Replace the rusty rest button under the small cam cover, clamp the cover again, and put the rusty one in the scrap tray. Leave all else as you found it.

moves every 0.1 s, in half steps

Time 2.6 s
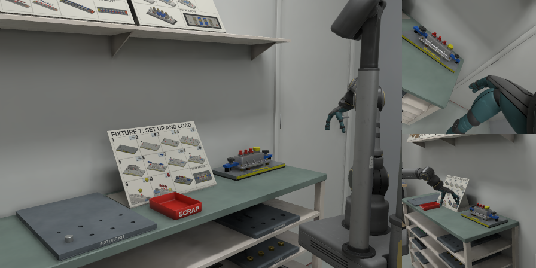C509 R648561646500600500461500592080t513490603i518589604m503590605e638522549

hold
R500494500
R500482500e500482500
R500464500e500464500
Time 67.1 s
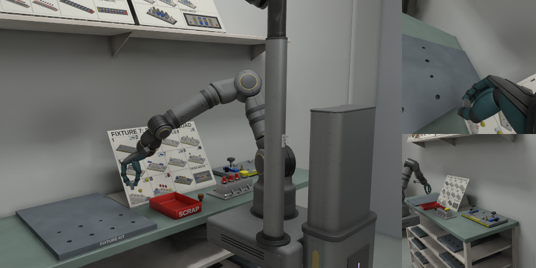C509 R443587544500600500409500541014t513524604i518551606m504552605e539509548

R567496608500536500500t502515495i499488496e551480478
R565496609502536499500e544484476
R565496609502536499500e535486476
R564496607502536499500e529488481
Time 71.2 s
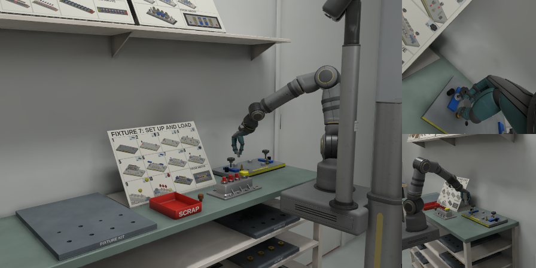C509 R543586654500600500445500583014t513524604i517551606m503552605e624505604

B500464500
B500473500
B500483500
hold
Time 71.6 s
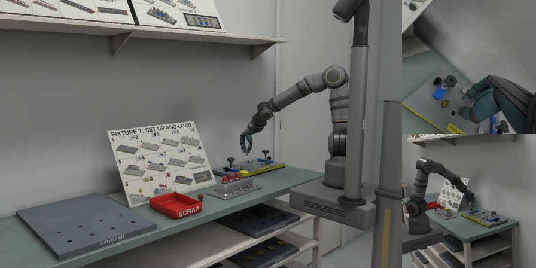C509 R552586662500600500445500583014t513524604i517551606m503552605e633505612

hold
hold
hold
hold
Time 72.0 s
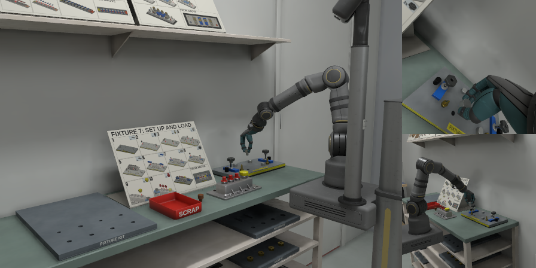C509 R552586661500600500445500583014t513524604i517551606m503552605e634505612

R505518511
R507536521
R511554530
R512558532
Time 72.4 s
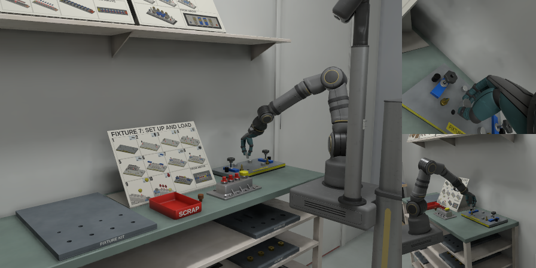C509 R553591665500600500445500583014t513524604i517551606m503552605e633507616

R512554528500502500500
R510544522
R506526515
hold
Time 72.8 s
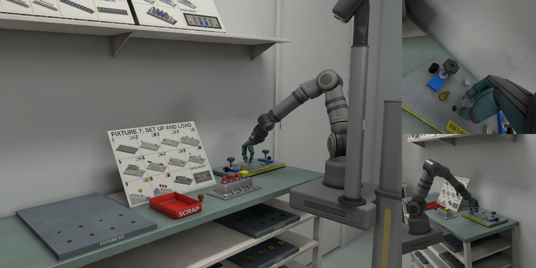C509 R555600669500600500445500584014t513524604i517551606m503552605e631509621

hold
hold
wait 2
R498508501
R496516500
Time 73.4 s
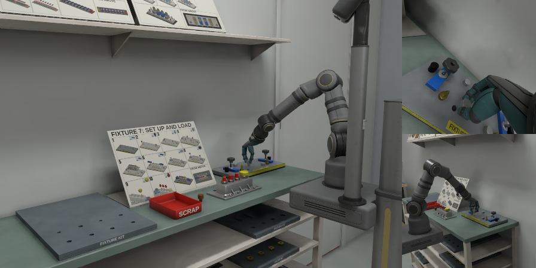C509 R555601669500600500445500584014t513524604i517551606m503552605e631509622

R496520500
R498516501
R500514500
R501510502
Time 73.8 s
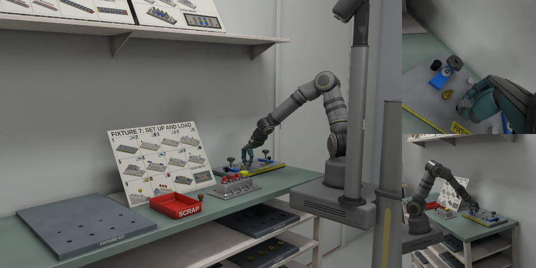C509 R554604669500600500446500584014t513524604i517551606m503552605e629511624

R501510502t501515495i500487495
R501508502
hold
Ri499489496m500496498
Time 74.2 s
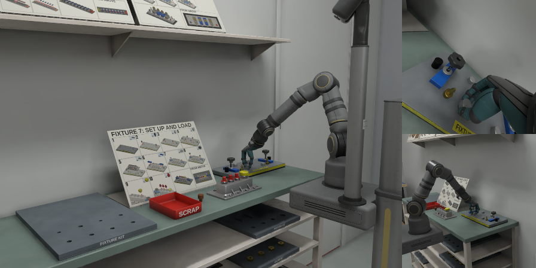C509 R554606669500600500445500584014t512524604i518550606m503552605e629511624

R500500500
hold
hold
R501504502
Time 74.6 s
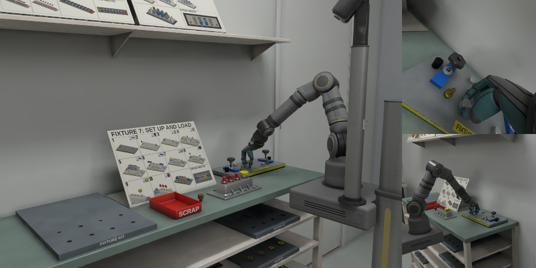C509 R554606669500600500445500584014t512525604i518550606m503552605e629511624

R501510502
R501512502
R502510499
R502506499
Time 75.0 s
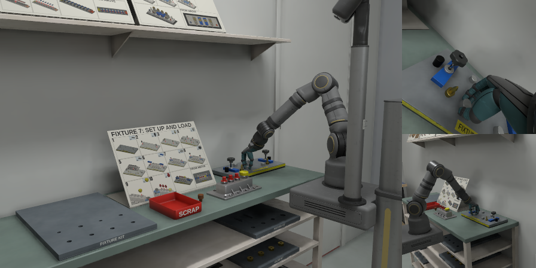C509 R554608669500600500445500584014t512525604i518551606m503552605e628512625

R501504502
R501502502
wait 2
Rt501508498i500494498m500498499
Rt500499500i500499500m500499500
Ri500501500m500501500
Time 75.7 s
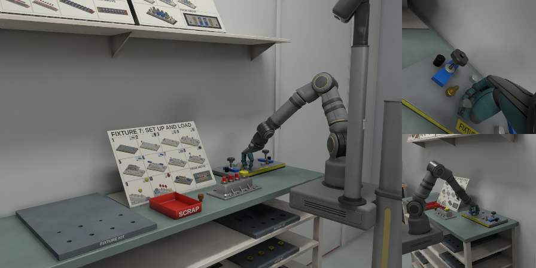C509 R554608669500600500445500584016t512523604i519551606m503553605e628512626

Rt500499500i500502500m500502500
Rt500499500i500503500m500503500
Rt500498500i500503500m500503500
Rt500491500i499513499m500508500
Rt500490500i499516499m500509500
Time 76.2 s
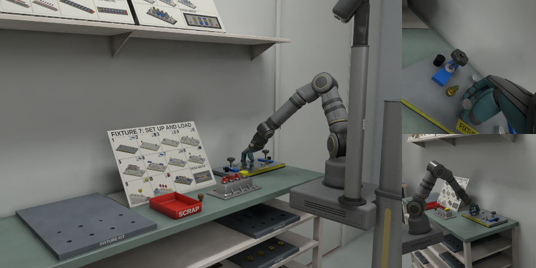C509 R554608669500600500445500584027t512518604i518558605m503559605e628512626

Rt501493500i499517499
Rt501498500i499511499m501504500
Ri500501500m501503500
Ri500496501
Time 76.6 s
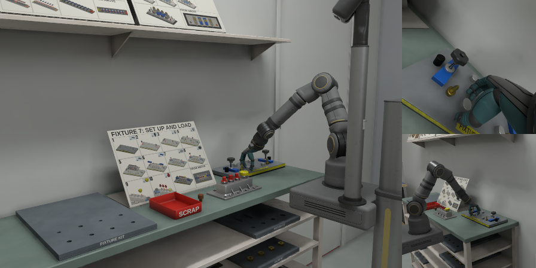C509 R554608669500600500445500584040t513514604i517570605m504564605e628512626

R500486500i501494501e510498498
R500460500
R499430498t500505500i500498500m500499500
R493404494t500500501
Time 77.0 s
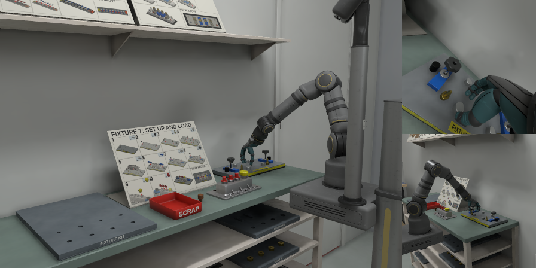C509 R554600669500600500446500584036t513516604i518565605m504565605e630510623

R477410473t500493500i500506500m500506500
R458440444t500485500i500512500m500512500
R443472418500496500500t500482500i500516500m500517500e481494482
R441492404t500485500i500514500m500514500
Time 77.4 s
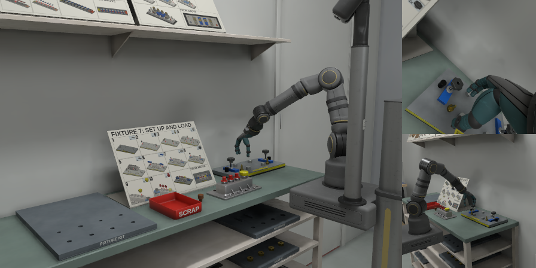C509 R546589658500600500445500583064t513501605i518578606m504578605e630507615

R446498397500496500500
R454500394500496500500
R459500391498494501500
R463500390498492501500
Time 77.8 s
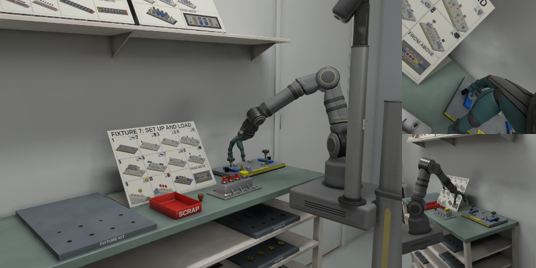C509 R538589637500600500442500582076t513495604i518584606m504583605e625506612

R468500387498490501500
R475500387500490500500e477502492
R484500387499490498500
R492502390499488498500
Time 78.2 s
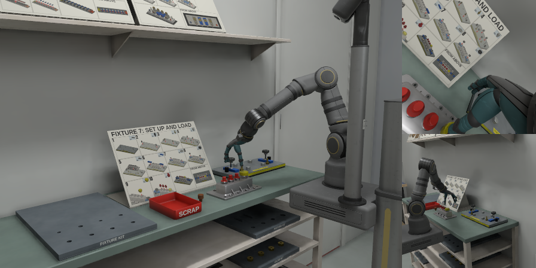C509 R533589616500600500437500578076t513495605i518584606m504583605e621506610

R497512408500488500500
R502528438500492500500
R502532471
R500520491
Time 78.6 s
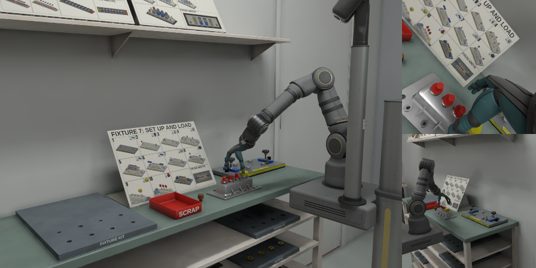C509 R533594605500600501433500575076t513495605i518584606m504583605e617507608

hold
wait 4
R502498504
hold
hold
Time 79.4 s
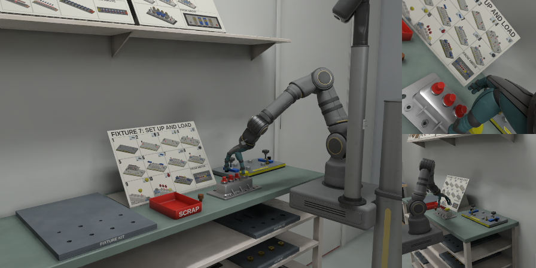C509 R533594605500600500433500575076t513495605i518584606m504583605e617507609

hold
R501520502
R503540501t500503500i500498500m500497500
R501552502498500501500m500498500
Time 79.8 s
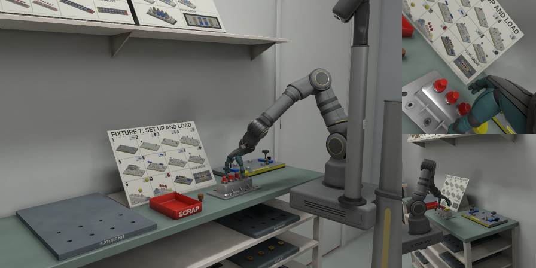C509 R533599605500600500433500575073t513496605i518583606m504582605e615508610

R501550502t500515502i500491502m500494501
R501546502t500502500i500497500m500498500
R500540500t500511501i500493501m500495500
R500526500t500495499i500504499m500501500
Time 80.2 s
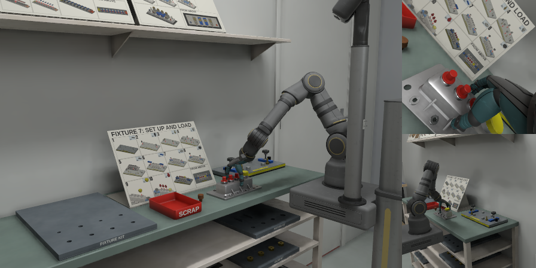C509 R533607605500600500434500575060t513505606i518577606m504578605e609511613

Rt500501500i500501500m500499500
Rt500494499i500503499m500502500
Rt500498499i500501499m500497500
Rt500501499i500499499m500495500
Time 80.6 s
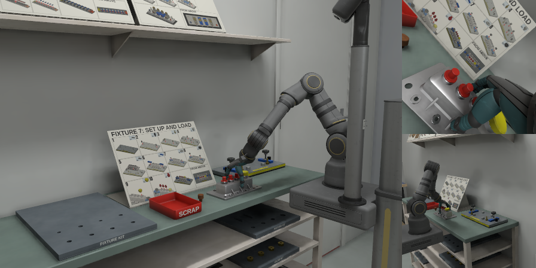C509 R533608605500600500434500575065t513501605i518579606m504578605e608512613

Ri500497500
Rt500504500i500496500m500495500
Rt500505500i500495500m500495500
Rt500505500m500498500
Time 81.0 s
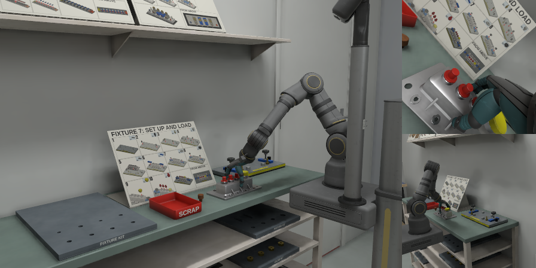C509 R533608605500600500434500575055t513506605i518575605m504573605e608512613

Rt500505500i500496500m500501500
Rt500499500i500495500m500501500
Rt500499500i500499500
Rt500512499i500493500m500495499
Rt501526496i499484499m500490499
Rt502536492i499477497m500487498
Rt503534492
Rt503535491i500476496m500486498
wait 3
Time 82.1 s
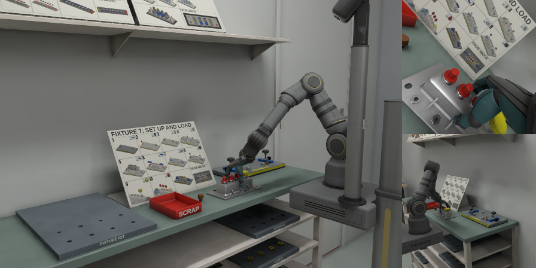C509 R533608605500600500434500575050t513509605i518572605m504572605e608512613

hold
R501476502e514492498
R502450504e530482489
R502424506e547472477
R505414511
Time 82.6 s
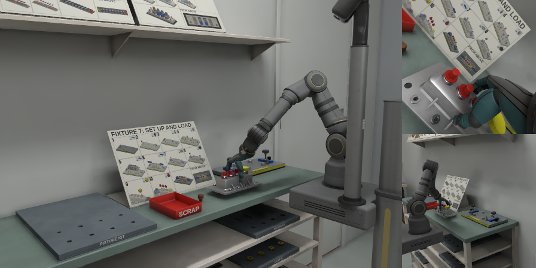C509 R533601605500600499434500575050t513509605i518571606m504572606e613509611

R514424533
R526444561
R538468588
R544484605
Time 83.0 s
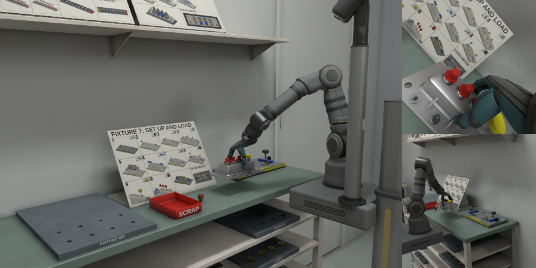C509 R537591614500600499433500575050t513509605i518571606m504572606e625504603

R548492615
R548496616
R552496615502502499500
R553494612
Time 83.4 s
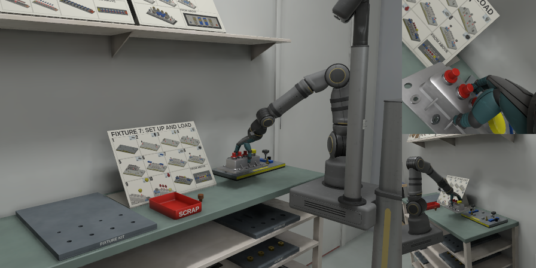C509 R546590635500600499434501575050t513509605i518571606m504572606e628502594

R558494603
R558496595
R562496587
R566494582
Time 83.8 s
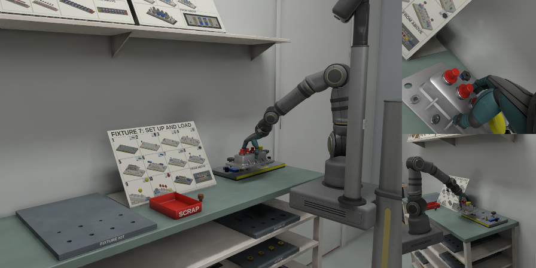C509 R557590654500600499434500575050t513509605i518571606m504572606e629502595

R568494577
R567494573
R555494561
R542496547
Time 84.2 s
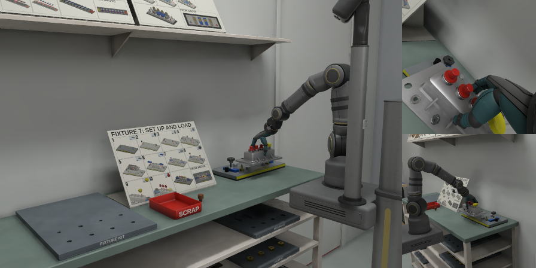C509 R569590667500600500434500575050t513509605i518571606m504572606e631502598

R525496526
hold
hold
hold
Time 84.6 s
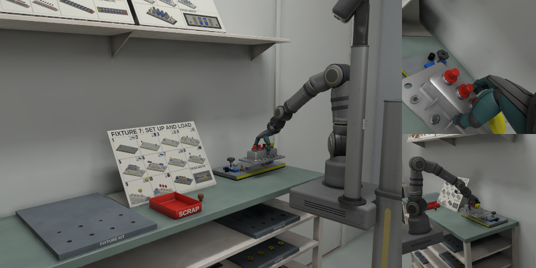C509 R572590671500600500434500575050t513509605i518571606m504572606e632502599

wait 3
R500496500
hold
hold
R491506510
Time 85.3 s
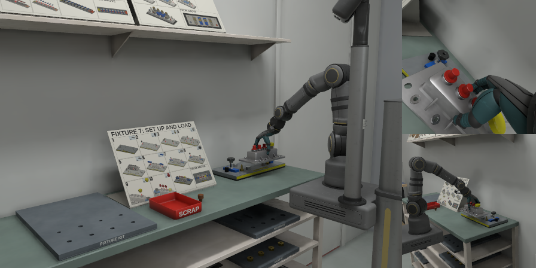C509 R572590670500600500434500575050t513509605i518571606m504572606e632502599

R481514521
R468514536
R460506544
R456500550
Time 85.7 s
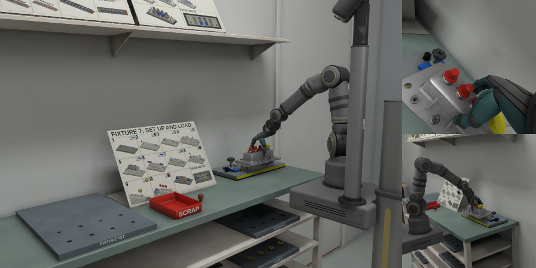C509 R567593676501600500434501575050t513509605i518571606m504572606e631504609

R457498551e487522560
R462496547
R467494540
R480494524
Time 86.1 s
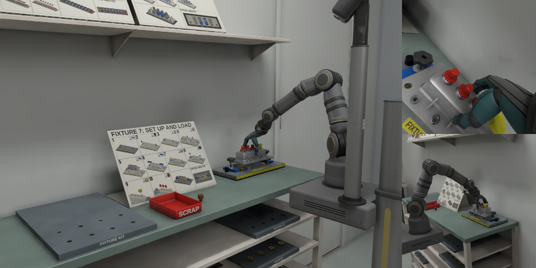C509 R560593685501600500434501575050t513509605i518571606m504572606e629508619

hold
hold
R500494500
hold
hold
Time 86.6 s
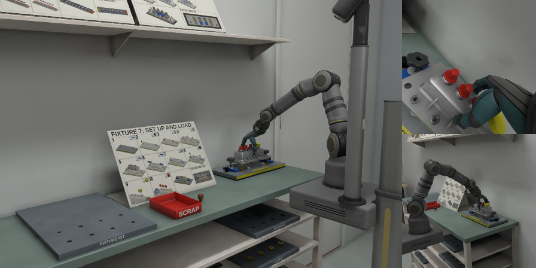C509 R558593686500600500434500575050t513509605i518571606m504572606e628509621

R502500499
R502508499500502500500
R500514500
R500514500
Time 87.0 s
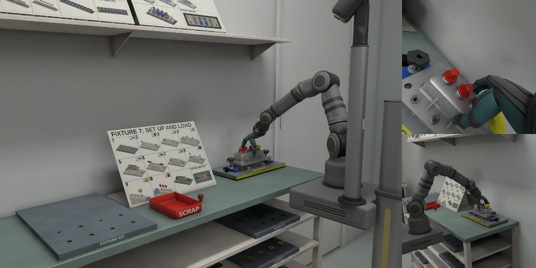C509 R558596686500600500435500576050t513509605i518571606m504572606e627509621

R500514500
R502514499
R500508500
hold
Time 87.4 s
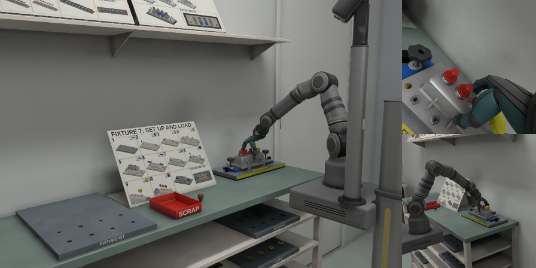C509 R558599686500600500435500576050t513509605i518571606m504572606e626510622

R500496500
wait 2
R500498500t502518497i499488499m500493499
Rt500499500i500499500m500499500
Ri500501500m500501500
Rt500499500i500502500m500502500
R502498499t500499500i500502500m500503500
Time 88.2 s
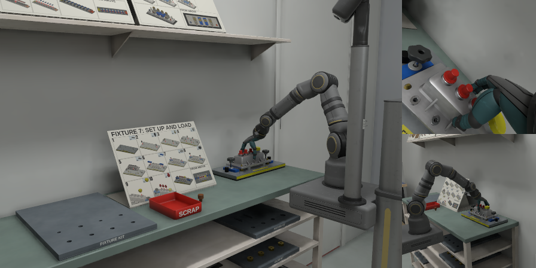C509 R558598686500600500435500576055t513506605i518573606m504574606e626510622

R498496496t500498500i500503500m500503500
R482492484502498499500t500491500i500509500m500508500
R462486468504496498500t500487499i500513499m500512499
R440488447504496498500t500485498i500512498m500513499
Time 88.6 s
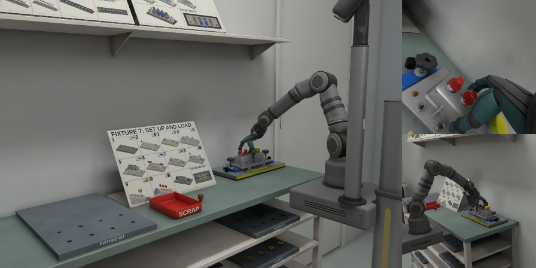C509 R554597682501600501434500575074t513497604i518584605m504583606e624509620

R426492434504496498500
R416498427506494498500
R417500429506494498500t500498500
R432510440504494498500
